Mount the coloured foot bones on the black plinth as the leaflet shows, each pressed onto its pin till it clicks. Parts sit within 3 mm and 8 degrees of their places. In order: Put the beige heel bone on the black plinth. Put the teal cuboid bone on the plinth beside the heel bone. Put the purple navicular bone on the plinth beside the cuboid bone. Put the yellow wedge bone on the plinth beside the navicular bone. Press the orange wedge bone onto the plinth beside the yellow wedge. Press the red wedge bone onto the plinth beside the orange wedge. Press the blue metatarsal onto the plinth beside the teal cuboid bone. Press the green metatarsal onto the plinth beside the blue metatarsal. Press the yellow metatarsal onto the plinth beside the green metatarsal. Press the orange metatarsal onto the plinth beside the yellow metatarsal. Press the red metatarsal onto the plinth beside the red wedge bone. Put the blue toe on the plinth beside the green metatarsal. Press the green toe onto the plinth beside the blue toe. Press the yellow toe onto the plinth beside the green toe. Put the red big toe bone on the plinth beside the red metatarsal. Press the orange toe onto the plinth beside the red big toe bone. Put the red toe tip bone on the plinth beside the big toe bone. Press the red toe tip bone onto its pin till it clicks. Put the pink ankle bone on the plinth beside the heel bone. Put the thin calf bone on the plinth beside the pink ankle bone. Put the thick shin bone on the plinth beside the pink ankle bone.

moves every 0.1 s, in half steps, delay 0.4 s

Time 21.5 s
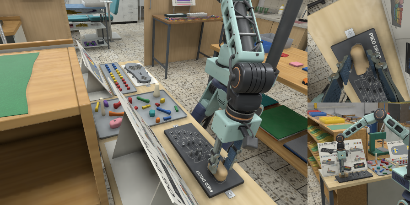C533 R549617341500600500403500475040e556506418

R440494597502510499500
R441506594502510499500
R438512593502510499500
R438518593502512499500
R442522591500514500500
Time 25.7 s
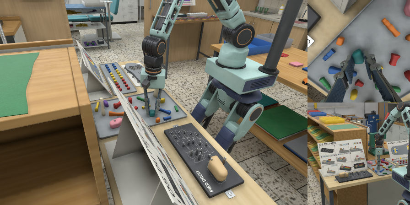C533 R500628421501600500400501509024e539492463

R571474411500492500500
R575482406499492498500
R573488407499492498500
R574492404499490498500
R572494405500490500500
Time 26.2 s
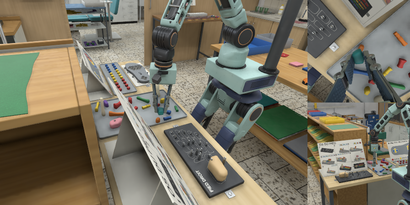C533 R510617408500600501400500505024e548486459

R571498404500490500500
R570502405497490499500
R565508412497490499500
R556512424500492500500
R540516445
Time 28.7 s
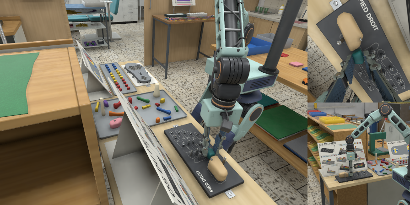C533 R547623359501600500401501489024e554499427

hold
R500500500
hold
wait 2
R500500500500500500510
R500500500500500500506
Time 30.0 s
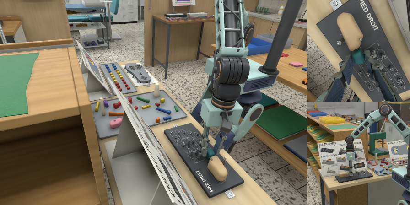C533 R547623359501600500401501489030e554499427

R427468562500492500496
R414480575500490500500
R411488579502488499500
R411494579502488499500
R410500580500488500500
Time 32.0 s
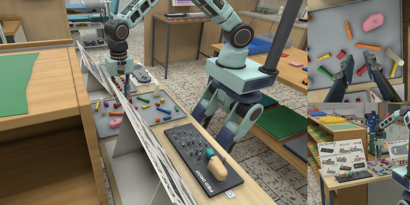C533 R465616426502600500412501453026e527504472

R474518515
R490508506
hold
hold
R502514499
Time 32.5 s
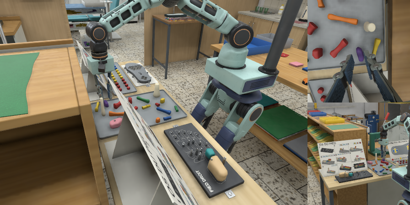C533 R446622438502600500414502449026e518519475

R502530499
R501532497
R499522498
R500512500
hold
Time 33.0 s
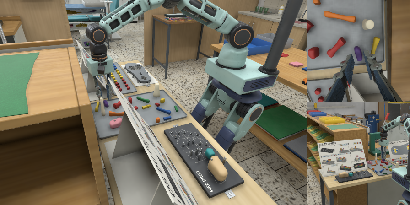C533 R445624438501600500414501449026e517520475

hold
R500500500499500503474
hold
R500500500500500500500
hold
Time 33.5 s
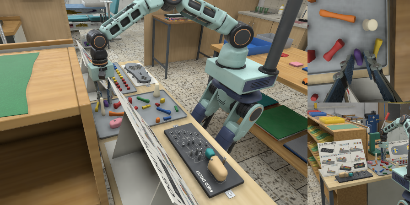C533 R445628438501600500414501449026e516523475

hold
hold
hold
hold
R502478499
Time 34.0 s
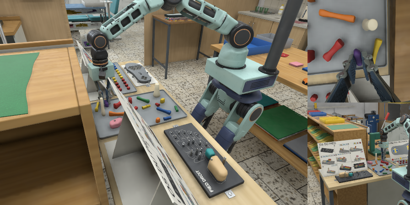C533 R445628438500600500414500449015e516522475

R506456494500502500500
R532448475500512500500
R562456451500524500500
R582466434502532499500
R590476432501538497500
R593484433499544498500
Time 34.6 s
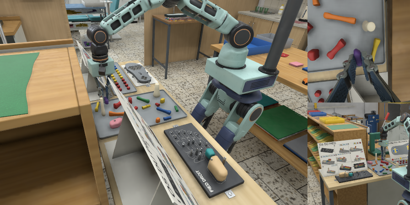C533 R447622437500600500413500450015e517519475

R594488435499546498500
R594488435499546498500e540462465
R593490433501548497500
R593490433501548497500
R593492433500548500500
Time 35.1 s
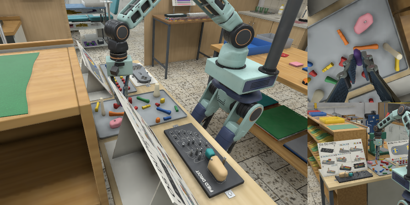C533 R470615419500600500401500483015e529503468

R595492432500550500500
R591492429499550498500
R590494428499550498500
R588496424500550500500
R585498423500548500500
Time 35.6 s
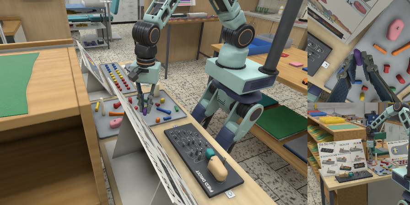C533 R495613401500600501404499528015e541493456

R583498420499548498500
R580502415499546498500
R576506415500542500500
R568510417500536500500
R556512429500528500500
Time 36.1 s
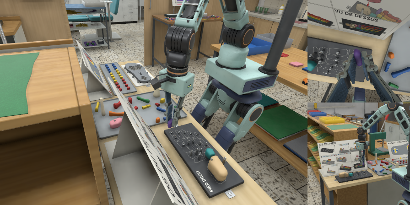C533 R519611381500600501427499568015e553489443

R537516449497518499500
R521518467497510499500
R508512486
R501502495498502501500
hold
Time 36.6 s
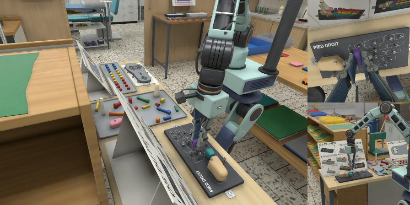C533 R537614360500600502454499589015e561494428

hold
R498506501
R499510503
R499514503
R500514500
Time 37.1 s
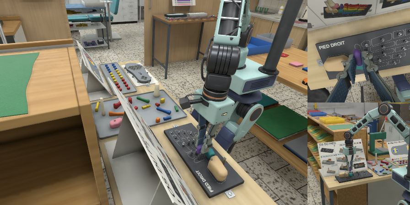C533 R539616357500600500457500590015e562496425

R500516500
R498518501
R498518501
R498524501
R498526501
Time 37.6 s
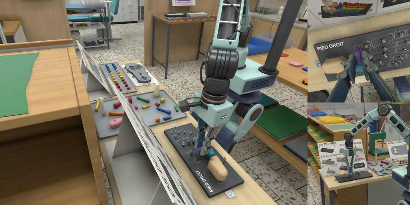C533 R539619357500600500457500590015e562497424

R498522501
R498510501
R498498501
R498494501
hold
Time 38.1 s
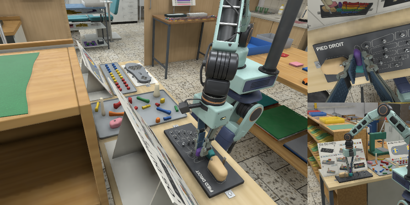C533 R539619357500600500457500590015e561497423

hold
R500500500
hold
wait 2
R501500502500500500510
R501500502500500500506
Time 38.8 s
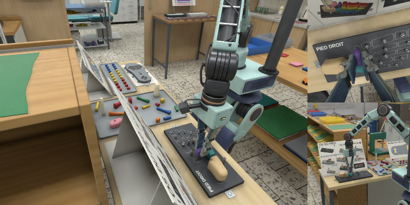C533 R539619357500600501457499590015e562497423

R500500500
hold
R500490500
R499468503
R493456520
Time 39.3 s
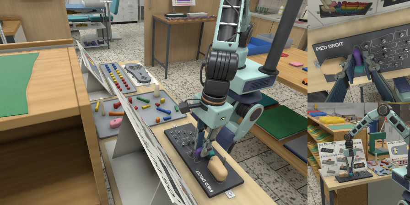C533 R539619357500600501457499590021e562497423

R482464561
R471480598500498500507
R467492616502496499500
R468500617502494499500
R468504620502492499500
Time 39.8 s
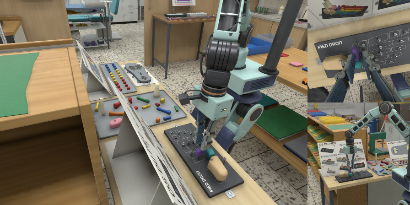C533 R538613360500600501457499590021e563494426

R468506620502492499500
R469510619502492499500
R469514619500492500500
R468514620500492500500
R468516620503492501500
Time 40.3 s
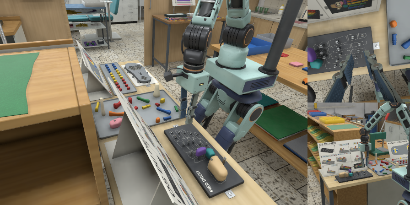C533 R529611392500600500452500588028e563483445

R467516618503494501500
R467518616502494499500
R467520604502494499500
R474520584
R483520556
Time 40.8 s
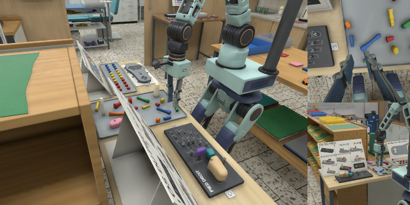C533 R521615424500600500445500584028e564478460

R490518531
hold
R499502503
R500498500501498502500
R500500500
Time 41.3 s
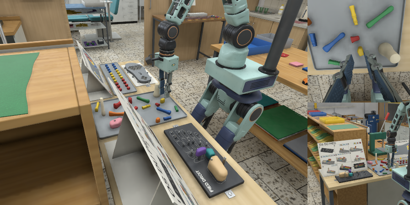C533 R514620446501600500443501582028e560478469

R500500500500500500500
R499506498500500500500
R499518498500496500500
R501526497500494500500
R502524499
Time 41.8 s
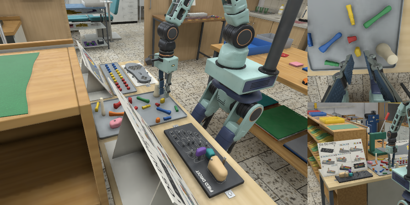C533 R514621447501600500442500582028e559479469

R500516500
R500510500
R500504500
hold
R500500500500500500472
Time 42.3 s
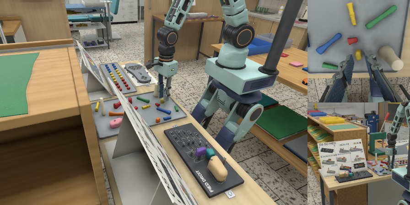C533 R514626447501600500440500580028e555481468

hold
hold
hold
hold
hold
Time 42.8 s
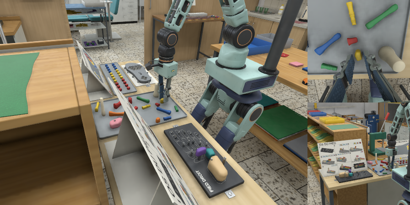C533 R514627447501600500440500580020e554481467

hold
hold
R505486488500496500500
R511472471500492500500
R523468443500482500500
R530472416500472500500
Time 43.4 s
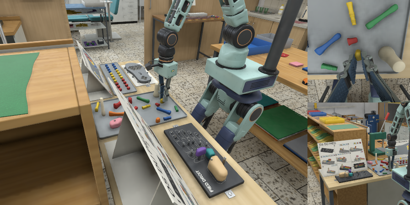C533 R514627447501600500440500580014e554481467

R537474403500466500500
R538474397500460500500
R538476397499456498500
R536478398499456498500
R535478397499454498500
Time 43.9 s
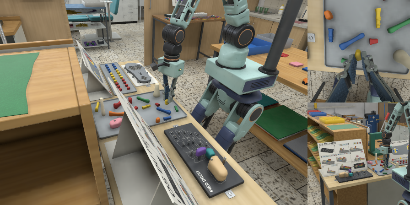C533 R519620432500600501428500569014e560479464

R535478397499452498500
R534480398497452499500e488516470
R534482398498454501500e486520467
R534484395498454501500
R533488393500456500500
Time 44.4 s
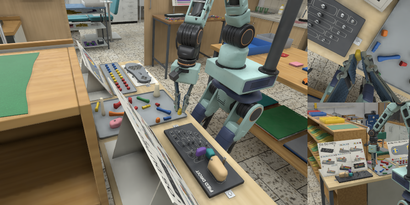C533 R529613404501600501406500533014e562480455

R529498402499462498500
R524506417497470499500
R516512440498480501500
R511514464498490501500
R504510484
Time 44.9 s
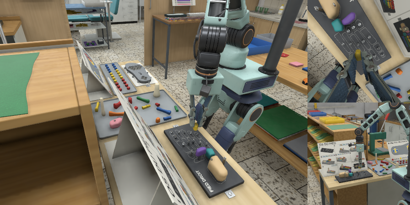C533 R538609376500600502400501491014e558486444

hold
hold
hold
R500514500
R500530500
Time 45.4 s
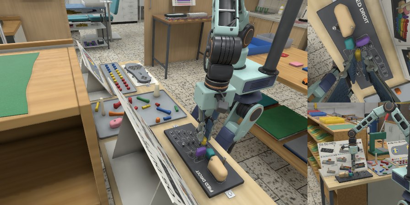C533 R541612364500600501402500478014e556492435

R500532500
R500522500
R501518502
R501516502
R500516500
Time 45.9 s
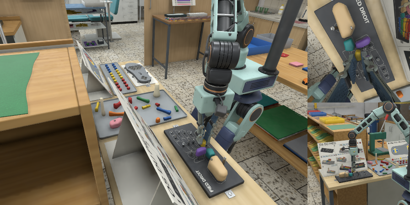C533 R541616364500600501402501478014e555494434

R500516500
R500518500
R500524500
R500526500
R500522500
